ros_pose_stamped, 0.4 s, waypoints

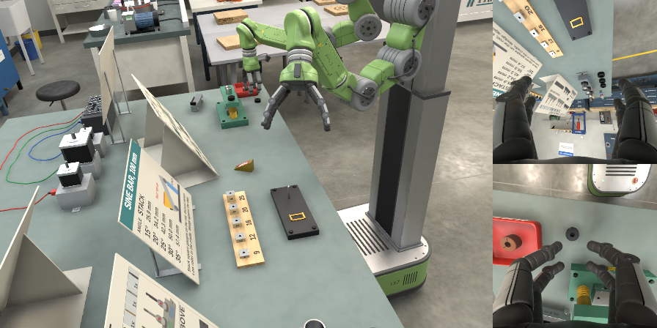R 432 -351 69, 0 0 -100, -3 100 0, 36, tips 19 -26 147, 18 26 146, -18 26 146, -18 -26 146. L 534 435 285, 30 57 -77, -88 47 0, 126, tips 18 74 147, 18 -74 147, -18 -74 147, -18 74 147. Base. Camera 851 1255 737, -18 -82 -54, -96 27 -8
right_pose: {position: {x: 0.4317, y: -0.3506, z: 0.0691}, orientation: {x: -0.016, y: 1.000, z: 0.000, w: 0.000}}
right_gripper: {position: 0.0365}
right_thumb: {thumb_x: 0.0186, thumb_y: -0.0260, thumb_z: 0.1468}
right_index: {index_x: 0.0184, index_y: 0.0264, index_z: 0.1463}
right_middle: {middle_x: -0.0184, middle_y: 0.0256, middle_z: 0.1462}
right_ring: {ring_x: -0.0184, ring_y: -0.0258, ring_z: 0.1465}
left_pose: {position: {x: 0.5342, y: 0.4348, z: 0.2852}, orientation: {x: -0.484, y: 0.806, z: 0.175, w: 0.294}}
left_gripper: {position: 0.1261}
left_thumb: {thumb_x: 0.0184, thumb_y: 0.0740, thumb_z: 0.1466}
left_index: {index_x: 0.0184, index_y: -0.0741, index_z: 0.1465}
left_middle: {middle_x: -0.0184, middle_y: -0.0741, middle_z: 0.1465}
left_ring: {ring_x: -0.0184, ring_y: 0.0741, ring_z: 0.1465}
base: {forward: 0.0000, left: 0.0000, turn_left: 0.000}

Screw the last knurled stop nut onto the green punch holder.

right_pose: {position: {x: 0.4271, y: -0.3535, z: 0.0155}, orientation: {x: -0.038, y: 0.999, z: 0.000, w: 0.000}}
right_thumb: {thumb_x: 0.0186, thumb_y: -0.0259, thumb_z: 0.1468}
right_index: {index_x: 0.0184, index_y: 0.0261, index_z: 0.1462}
right_middle: {middle_x: -0.0184, middle_y: 0.0259, middle_z: 0.1463}
right_ring: {ring_x: -0.0184, ring_y: -0.0254, ring_z: 0.1464}
left_pose: {position: {x: 0.5349, y: 0.4350, z: 0.2848}, orientation: {x: -0.484, y: 0.806, z: 0.175, w: 0.294}}
